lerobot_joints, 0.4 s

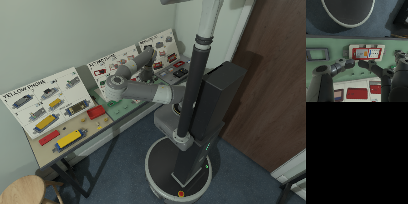R joints -65 74 -98 134 -65 -115 57, 425 13 58, 0 17 -99, -3 98 17, 7, tips 0 -17 159, 30 110 168, 0 13 161, -30 109 168. Torso joints 662. Base. Camera -309 568 859, 53 -46 -72, -65 -76 0
{"j1.pos": -65.0, "j2.pos": 74.4, "j3.pos": -97.9, "j4.pos": 134.1, "j5.pos": -65.1, "j6.pos": -115.3, "j7.pos": 56.8, "grip.pos": 4, "thumb_x.pos": 0.0, "thumb_y.pos": -17.3, "thumb_z.pos": 159.1, "index_x.pos": 30.3, "index_y.pos": 110.3, "index_z.pos": 167.9, "middle_x.pos": 0.0, "middle_y.pos": 12.7, "middle_z.pos": 160.6, "ring_x.pos": -30.3, "ring_y.pos": 109.2, "ring_z.pos": 168.5, "t1.pos": 662.0, "forward.pos": 0.0, "left.pos": 0.0, "turn_left.pos": 0.0}

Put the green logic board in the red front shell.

{"j1.pos": -65.0, "j2.pos": 74.2, "j3.pos": -98.1, "j4.pos": 134.0, "j5.pos": -65.4, "j6.pos": -115.5, "j7.pos": 57.1, "grip.pos": 3, "thumb_x.pos": 0.0, "thumb_y.pos": -15.4, "thumb_z.pos": 158.3, "index_x.pos": 30.3, "index_y.pos": 123.3, "index_z.pos": 157.9, "middle_x.pos": 0.0, "middle_y.pos": 13.0, "middle_z.pos": 160.5, "ring_x.pos": -30.3, "ring_y.pos": 123.7, "ring_z.pos": 157.8, "t1.pos": 661.9, "forward.pos": 0.0, "left.pos": 0.0, "turn_left.pos": 0.0}
